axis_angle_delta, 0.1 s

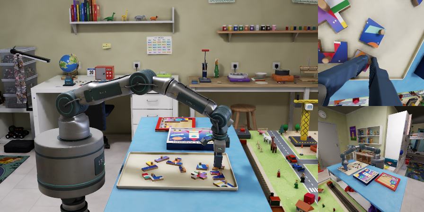R 749 -98 825, -4 27 -96, -7 96 27, 9. Base. Camera 753 -1665 1475, -16 96 -24, 99 17 -1

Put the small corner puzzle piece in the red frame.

position: 0.0 0.0 0.4; rotation: -0.73 -0.64 0.23 0.1; gripper: 0.9
